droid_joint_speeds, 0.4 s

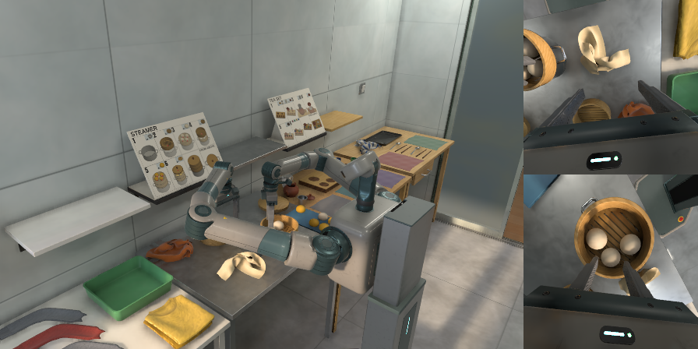R joints 100 19 -86 107 100 -94 41, 528 -17 154, 0 0 -100, -73 68 0, 60. L joints 107 40 -91 101 -75 97 -118, 595 210 206, 0 0 -100, 0 100 0, 128. Torso joints 596. Base. Camera -549 1257 1126, 61 -68 -40, -74 -67 1

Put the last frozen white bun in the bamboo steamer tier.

[0.02, 0.00, 0.02, -0.01, 0.03, -0.03, -0.01, 0.53, 0.00, 0.00, 0.00, 0.00, 0.00, 0.00, 0.00, 0.00, 0.000, 0.000, 0.000, 0.000]
